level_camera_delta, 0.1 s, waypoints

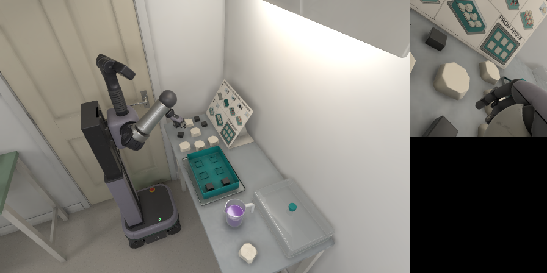R -199 1016 1194, 1 100 1, 98 -1 -22, 34, tips 12 7 104, 12 72 105, 5 36 62, -8 34 55. Base. Camera 1099, -2 68 73, 100 3 0

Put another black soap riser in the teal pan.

R495505500500496501499t500500500i500500500m500500500r500500500 B500500500
